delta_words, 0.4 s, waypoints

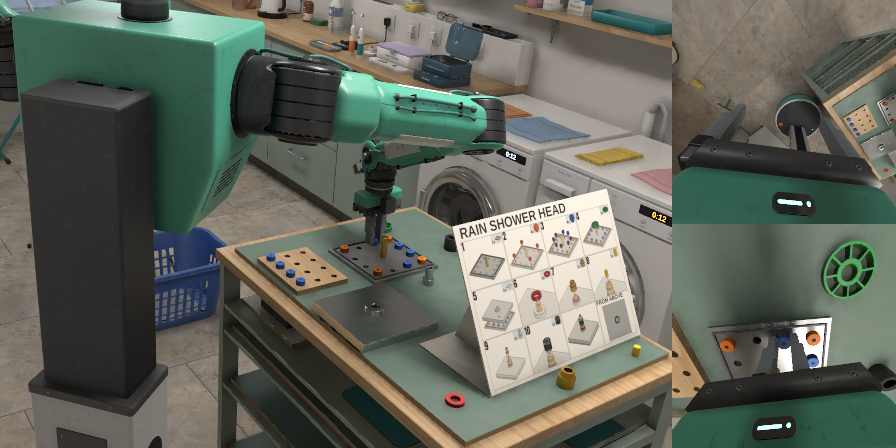R 148 799 1724, 0 100 0, 77 0 64, 18. L -407 431 1857, 0 100 0, 96 0 -27, 110. Base. Camera 837, 3 41 91, 100 -7 0

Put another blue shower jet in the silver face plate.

R near 1 tipaway 0 open 10 L right 0 tipaway 0 B500500500
